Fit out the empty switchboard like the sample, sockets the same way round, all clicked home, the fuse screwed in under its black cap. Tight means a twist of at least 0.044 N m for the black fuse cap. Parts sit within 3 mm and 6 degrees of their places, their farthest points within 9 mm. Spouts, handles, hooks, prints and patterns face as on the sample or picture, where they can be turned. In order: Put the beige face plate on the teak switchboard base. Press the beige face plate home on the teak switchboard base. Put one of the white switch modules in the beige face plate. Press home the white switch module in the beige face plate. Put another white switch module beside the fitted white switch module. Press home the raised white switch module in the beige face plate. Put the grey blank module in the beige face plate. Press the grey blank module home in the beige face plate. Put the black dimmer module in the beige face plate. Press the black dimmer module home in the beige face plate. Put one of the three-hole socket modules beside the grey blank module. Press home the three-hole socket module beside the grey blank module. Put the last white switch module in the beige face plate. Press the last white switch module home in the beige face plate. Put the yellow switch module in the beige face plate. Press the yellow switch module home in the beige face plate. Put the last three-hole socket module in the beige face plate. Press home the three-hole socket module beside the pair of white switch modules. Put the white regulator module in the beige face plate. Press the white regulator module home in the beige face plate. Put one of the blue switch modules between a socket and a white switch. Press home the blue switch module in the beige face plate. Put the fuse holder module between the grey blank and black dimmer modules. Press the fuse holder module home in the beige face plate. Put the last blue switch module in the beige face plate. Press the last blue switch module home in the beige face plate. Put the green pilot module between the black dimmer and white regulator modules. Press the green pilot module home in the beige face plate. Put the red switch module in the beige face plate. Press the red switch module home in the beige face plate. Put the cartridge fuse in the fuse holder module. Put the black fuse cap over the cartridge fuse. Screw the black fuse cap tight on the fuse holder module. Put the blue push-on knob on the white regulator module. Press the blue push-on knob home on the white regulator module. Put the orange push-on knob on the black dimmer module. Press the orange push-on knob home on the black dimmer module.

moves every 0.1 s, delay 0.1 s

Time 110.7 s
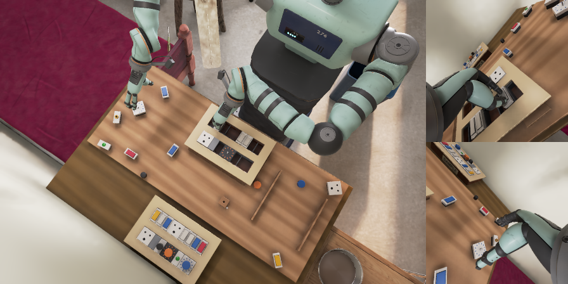C576 R442736344500600500445500417081t513490603i518589604m503590605e468656427 L506757327500600500555500583002t513472604i514451605m505463562e576703298

L502511500
L502512500i499497501
Lt500500501i499496501
Lt501498500i500501500
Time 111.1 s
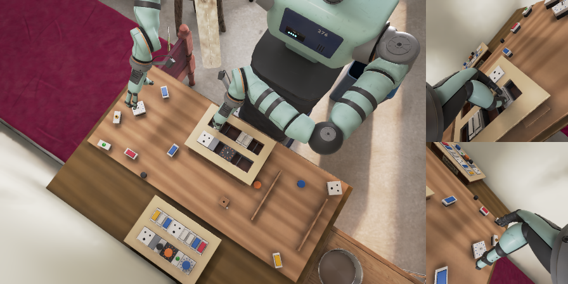C576 R443736344500600500445500417081t513490603i518589604m503590605e468656426 L506757328499600500555501583001t512471604i513452605m505463562e576704299

Lt501493498i501505498m500500498
L502510499t501491497i501508497
L503500499t501499499i501500500
L503489495499499501500t500514501i499483502m500500501
L506486486t499525501i498471502
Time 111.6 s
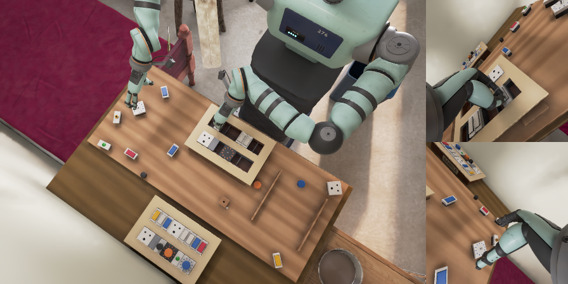C576 R442736344500600500445500417081t513490603i518589604m503590605e468656426 L506757328500600501555500583000t513469603i514456603m505463560e576703298

L512490479500498501500t500523501i499476501
L517495469501496501500m500500501
L519497460500495501500
L520498454500494501500
